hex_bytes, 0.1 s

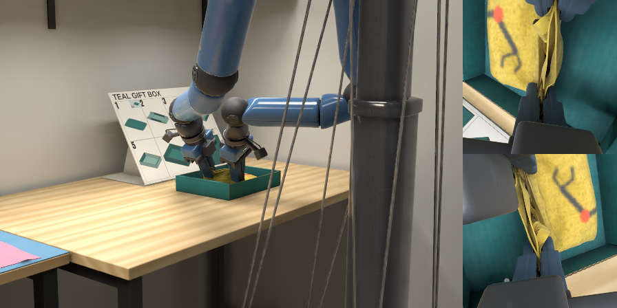R 19 364 1796, 3 85 52, 55 -45 71, 8. L -60 364 1853, 30 84 46, -52 55 -66, 8. Base. Camera 414, 0 17 99, 100 0 0

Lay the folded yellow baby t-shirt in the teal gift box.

7F78018207DE7FE7F2F348037FC8178238077FCF32800800800
